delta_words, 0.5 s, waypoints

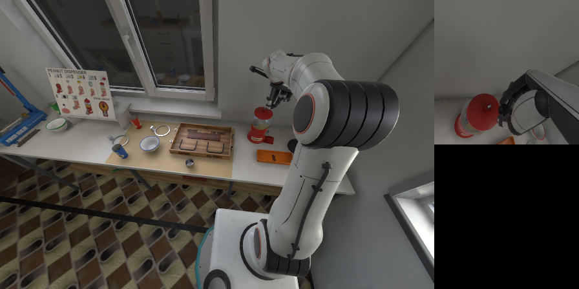R 308 503 677, 0 100 -1, 73 0 68, 22, tips 21 43 177, 33 85 177, 8 86 178, -14 61 79, -31 59 73. Base. Camera 1589, 0 79 62, 100 0 0

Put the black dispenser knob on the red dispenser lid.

R left 21 down 7 away 27 tipaway 0 close 15t502518495i498493498m500490496r500500499l501500501 B500500500
